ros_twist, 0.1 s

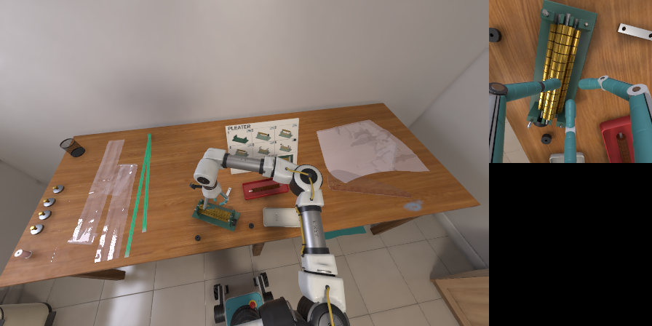R 543 46 906, 0 0 -100, 68 -74 0, 29, tips 0 -22 198, 17 10 198, -17 10 198. Camera 164 -19 1763, 57 -12 -82, -20 -98 0

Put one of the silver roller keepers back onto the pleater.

twist: {linear: {x: 0.138, y: -0.111, z: -0.022}, angular: {x: 0.01, y: 0.01, z: -2.00}}
gripper: {position: 0.039}
thumb: {thumb_x: 0.000, thumb_y: 0.000, thumb_z: 0.000}
index: {index_x: 0.000, index_y: 0.000, index_z: 0.000}
middle: {middle_x: 0.000, middle_y: 0.000, middle_z: 0.000}
